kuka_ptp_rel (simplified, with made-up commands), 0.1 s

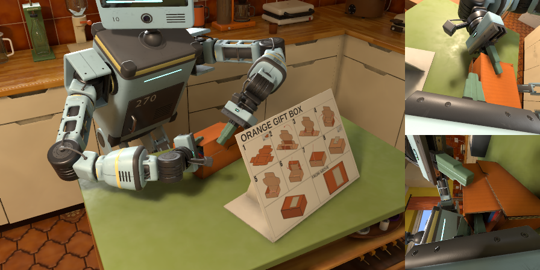R joints 93 42 -70 90 151 -72 -11, 463 -76 102, -43 89 -16, 32 -1 -95, 8. L joints 127 25 -97 88 -51 52 -43, 525 -39 118, -10 -70 -71, -99 9 5, 0. Torso joints 384. Base. Camera 1282 -754 762, -66 55 -51, 65 76 -2

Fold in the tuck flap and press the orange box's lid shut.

R: GRIP(5.1)
L: PTP_REL {A1 1.15, A2 2.12, A3 0.42, A4 2.66, A5 0.10, A6 0.25, A7 1.45}
L: GRIP(0.3)
